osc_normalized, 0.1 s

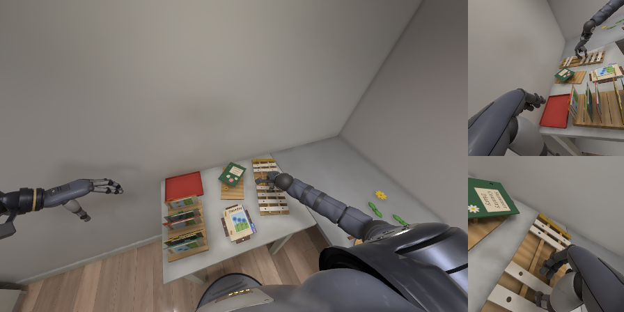R 494 -351 42, -1 0 -100, 94 -35 0, 28, tips 14 25 124, 24 68 125, 6 68 126, -10 40 66, -21 39 59. L 484 314 281, 0 -24 -97, -51 84 -21, 96, tips 15 12 123, 21 -106 124, 4 -106 125, -13 -107 122, -28 -104 102. Base. Camera 125 -25 771, 64 -21 -74, -31 -95 0

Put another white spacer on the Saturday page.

[0.001, 0.002, -0.031, 0.000, 0.000, 0.000, 0.42, 0.000, 0.000, 0.000, 0.000, 0.000, 0.000, 0.000, 0.000, 0.000, 0.000, 0.000, 0.000, 0.000, 0.000, 0.000, 0.000, 0.000, 0.000, 0.000, 0.000, 0.000, -1.00, 0.000, 0.000, 0.000, 0.000, 0.000, 0.000, 0.000, 0.000, 0.000, 0.000, 0.000, 0.000, 0.000, 0.000, 0.000, 0.000, 0.000, 0.000]
